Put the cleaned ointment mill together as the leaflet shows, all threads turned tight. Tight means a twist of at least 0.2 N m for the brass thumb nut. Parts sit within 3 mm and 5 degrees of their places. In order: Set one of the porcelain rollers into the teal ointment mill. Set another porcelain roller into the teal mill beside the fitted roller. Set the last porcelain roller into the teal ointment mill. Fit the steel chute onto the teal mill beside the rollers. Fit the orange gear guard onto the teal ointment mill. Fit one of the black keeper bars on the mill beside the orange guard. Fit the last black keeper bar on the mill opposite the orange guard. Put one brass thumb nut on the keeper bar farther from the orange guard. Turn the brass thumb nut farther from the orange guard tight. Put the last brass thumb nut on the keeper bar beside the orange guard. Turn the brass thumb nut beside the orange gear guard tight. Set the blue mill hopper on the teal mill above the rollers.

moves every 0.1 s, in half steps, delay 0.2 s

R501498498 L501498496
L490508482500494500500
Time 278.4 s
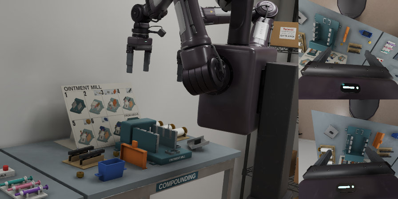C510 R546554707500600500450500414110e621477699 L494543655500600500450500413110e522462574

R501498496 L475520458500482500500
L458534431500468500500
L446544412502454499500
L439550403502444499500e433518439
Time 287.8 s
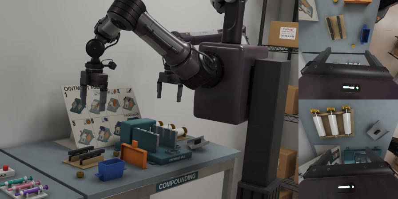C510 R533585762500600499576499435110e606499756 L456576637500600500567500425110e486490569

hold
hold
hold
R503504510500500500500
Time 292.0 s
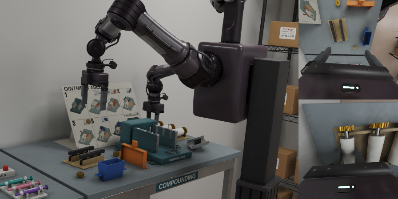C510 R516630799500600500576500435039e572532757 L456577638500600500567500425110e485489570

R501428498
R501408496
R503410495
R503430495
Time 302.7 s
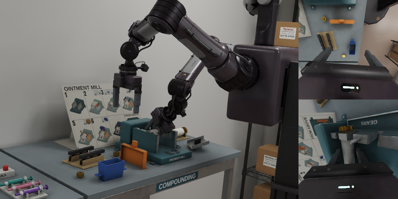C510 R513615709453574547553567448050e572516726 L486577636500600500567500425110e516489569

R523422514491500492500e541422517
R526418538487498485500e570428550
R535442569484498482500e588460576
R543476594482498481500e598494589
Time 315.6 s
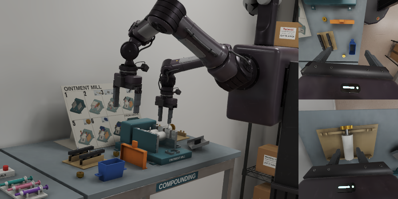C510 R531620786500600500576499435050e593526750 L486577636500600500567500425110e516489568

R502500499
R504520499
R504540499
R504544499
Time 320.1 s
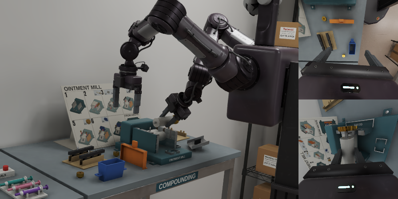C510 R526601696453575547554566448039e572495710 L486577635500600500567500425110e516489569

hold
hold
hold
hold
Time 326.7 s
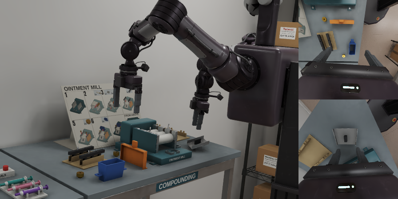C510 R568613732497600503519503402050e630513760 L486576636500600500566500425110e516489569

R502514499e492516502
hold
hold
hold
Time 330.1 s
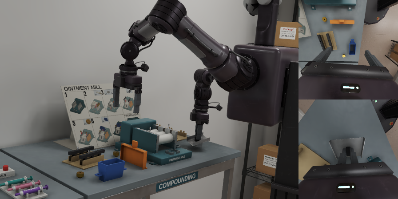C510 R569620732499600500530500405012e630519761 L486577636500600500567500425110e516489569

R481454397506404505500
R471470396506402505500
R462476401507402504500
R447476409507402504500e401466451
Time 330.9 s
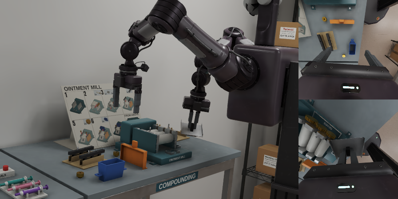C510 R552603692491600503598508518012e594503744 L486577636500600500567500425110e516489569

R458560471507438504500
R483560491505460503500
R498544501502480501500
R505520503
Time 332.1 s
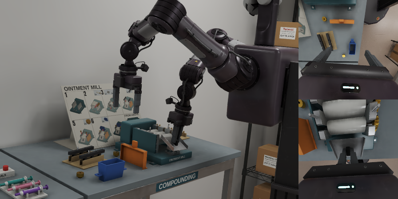C510 R538617683487599503569507572012e580509734 L486577636500600500567500425110e516489569

hold
R506500498
R508498500
hold
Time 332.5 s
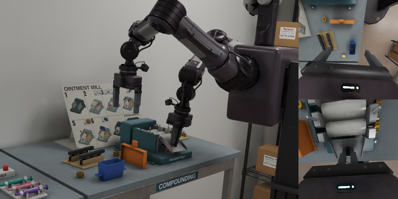C510 R537618683486599504569507572012e580509734 L486577636500600500567500425110e516489569

R507496502499500498500
R504496501498500494500
R502498499498500492500
R502498499497500490500
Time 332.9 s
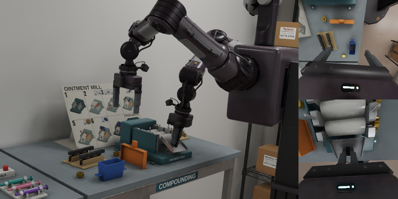C510 R538618684487599503569506572012e580510734 L486577636500600500567500425110e516489569

R500498500497500489500
R500500500497500489500
R502500499497500490500
R502502501498500494500
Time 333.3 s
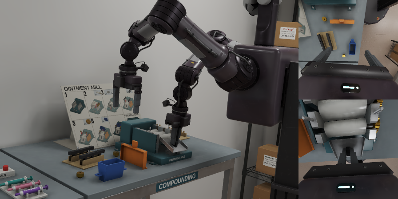C510 R537619684496600501570502572012e579511733 L486577636500600500566500425110e516489569

R502502499
R502504499
R502504499
R502504501
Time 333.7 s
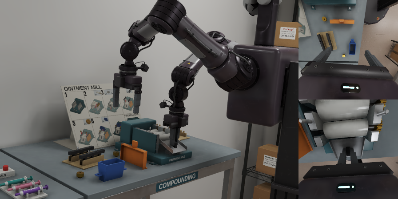C510 R537620684500600500570500571012e578512732 L486577636500600500567500425110e516489569

R502502501
hold
hold
R502496501500500500500
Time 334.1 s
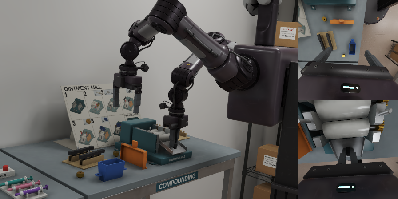C510 R537621684500600500570500572012e578512732 L486577636500600500567500425110e516489569

hold
hold
hold
R504498499500500500528 L504498501500500500460
L504498501500500500460
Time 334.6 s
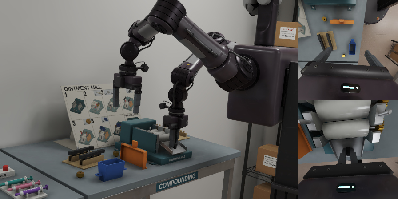C510 R537621684500600500570500572012e578512732 L486577636500600500566500425110e516489569

L504498499500500500460
R502500501 L504498499500500500460
R502500501 L502498501500500500460
L502498501501500502468
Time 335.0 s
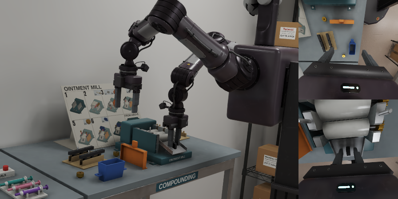C510 R537621684500600500570500572040e578512732 L486577636501600500566500425076e516489569

hold
L504498501500500500500
R502494501 L505500503
R502474501 L512514517
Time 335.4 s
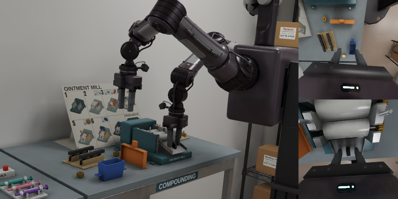C510 R537621684500600500570500572040e577512732 L486577636500600501567500425044e516489569

R503452503501502502500 L519530534500498500500
R513438523500510500500 L526548553500496500500e471520550
R523434549500520500500 L532560565500496500500e463532564
R535450581500528500500 L534568571501494502500
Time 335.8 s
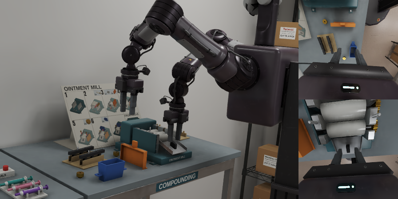C510 R538612686500600500572500569040e582507735 L489583643501600500568500426044e512492575

R544470604500534500500 L532572565501494502500e468540568
R549486613500540500500 L526570553500496500500e471550557
R551492614500542500500 L519564536500496500500e478544544
R551494612500544500500 L509550516
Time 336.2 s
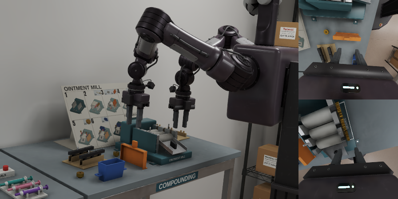C510 R546604707499600500588500548040e600504748 L495599657500600500570500429044e505500589

R548494611500544500500e588508534 L505536503
R548494611501544498500 L502518499
R548492611502544499500
R549494613500542500500 L501498498
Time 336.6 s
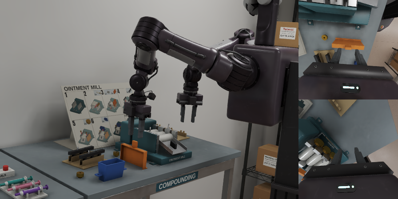C510 R557603732500600500599500516040e621506757 L496608659500600500571500430044e503505593

R546494611500540500500e563516508
R543496602502534499500e547510503
R537494589502528499500
R529494567502520499500
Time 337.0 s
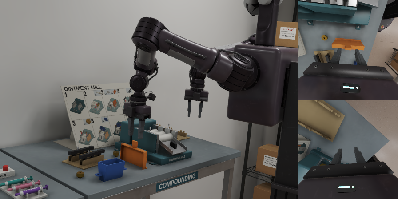C510 R567602757499600500599500486040e638510760 L496608660500600500571500430044e503505593

R520496544502512499500
R511498522
hold
hold
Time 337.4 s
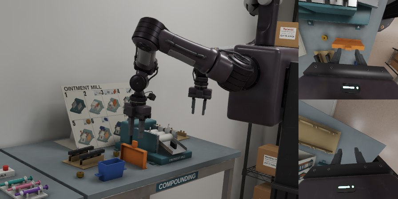C510 R571602769500600500597500475040e642512760 L496608660500600500571500430044e503505593

R501496496500500500500
hold
hold
hold
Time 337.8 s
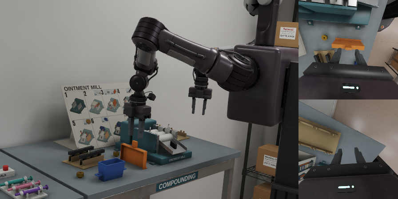C510 R571602769500600500597500475040e642512760 L496608660500600500571500430044e503505593

R501498496
L501500496
R501498496
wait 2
L501518498
L502538499e488534510
L502542499e487540504
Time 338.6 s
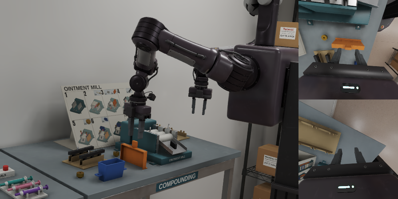C510 R571602768500600500597500475040e642512760 L496610659500600500571500430044e503506593

L499536498e491530505
L499520498
hold
L503498497
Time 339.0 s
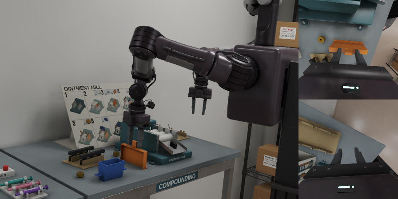C510 R571602768500600500597500476040e642512760 L496617660500600500571500430044e501512594

hold
L499498498502500499475
L499498498
hold
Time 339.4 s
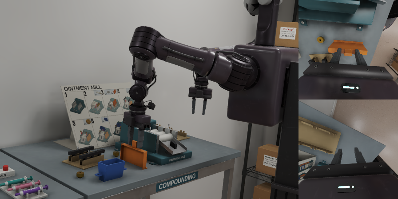C510 R571602768500600500597500475040e642512760 L496617660500600500571500430044e501512594

hold
hold
hold
hold
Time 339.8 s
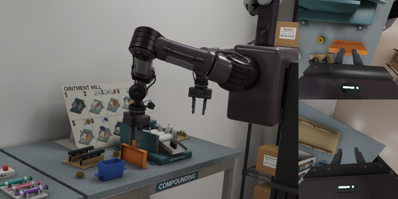C510 R571602768500600500597500475040e642512760 L496617660500600500571500430023e501512593

hold
L501494498
L501472498
L501444498
L503414503
L504396513501500502500
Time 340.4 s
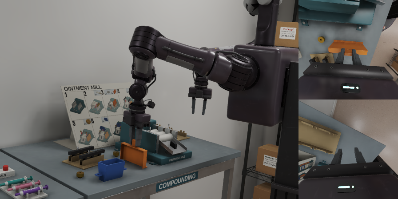C510 R571602768500600500597500475040e642512760 L496613660500600501571500430023e502509592

L510396534
L517406557e521452550
L522428581e530446579
L525448597e533460595
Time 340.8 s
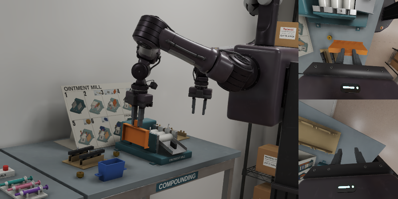C510 R571601768500600500597500475040e642512760 L498591665499600501571501430023e506499595

L533462603501500502500e532480597
L545468599502500501500e537488593
L557470591e550480587
L565470585502500501500e554484582
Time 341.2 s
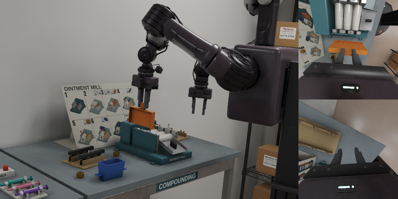C510 R571602769500600500597500475040e642512760 L504580688499600501571501430023e513492616

L576470577e552492574
L584478571502500501500
L584506562
L577540554
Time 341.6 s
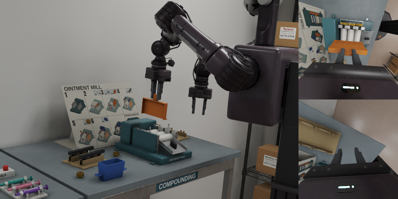C510 R571602768500600500597500475040e642512760 L520574707498600502571502430023e525489632

L551574537
L527596519502500501500
L509600503e485564527
L503590497
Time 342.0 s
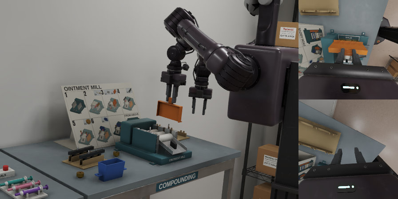C510 R572602769500600500597500475040e642512760 L534586718498600502571503430023e529498644

R501498496 L501566496
L501544496
L501520496
hold
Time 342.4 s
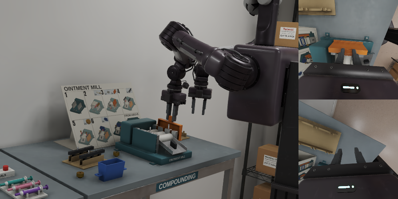C510 R571602768500600500597500476040e642512760 L534604719497600502571504430023e526508647

L501498496
hold
hold
hold
L499498496
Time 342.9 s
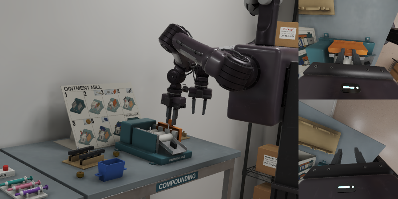C510 R571602768500600500597500475040e642512760 L534606718497600503571504430023e526508647

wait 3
L498498494
L495500491502500499500
L495502489
L495502489
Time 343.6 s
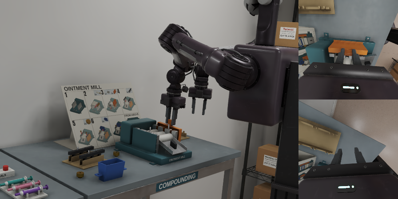C510 R571602768500600500597500475040e642512760 L534606718497600503571504430023e525508646

L495500491
L493498492
L496500493
L498500494
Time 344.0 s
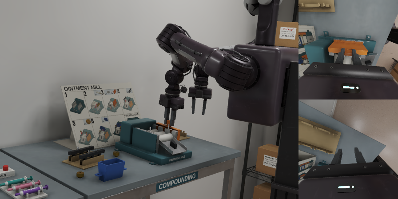C510 R571602768500600500597500475040e642512760 L532606717498600503571504430023e524508645

L499502496
L499504496
L501504496
L501502496
